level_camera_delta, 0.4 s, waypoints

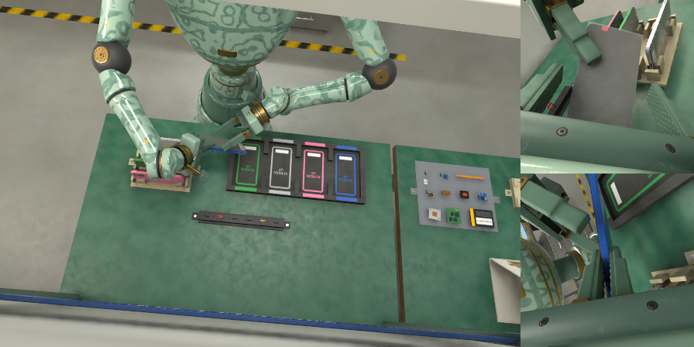R -74 987 445, 51 66 55, -24 72 -65, 8. L -37 1000 480, -82 32 -48, -21 61 76, 98. Base. Camera 1131, 7 94 35, 100 -8 0

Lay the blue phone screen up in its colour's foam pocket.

R500499500500500500492 L494504495501500500500 B500500500
